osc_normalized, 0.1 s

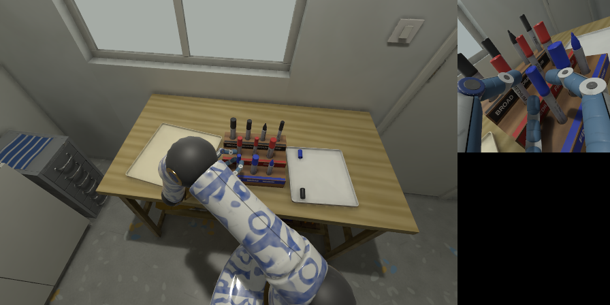R 463 195 137, 68 -74 0, -38 -35 -86, 34, tips 0 -25 146, 22 12 147, -22 12 146. Base. Camera 14 161 751, 61 8 -79, 13 -99 0

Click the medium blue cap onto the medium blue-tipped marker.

[0.000, 0.001, 0.005, 0.000, 0.000, 0.000, 0.51, 0.000, 0.000, 0.000, 0.000, 0.000, 0.000, 0.000, 0.000, 0.000, 0.000, 0.000, 0.000]
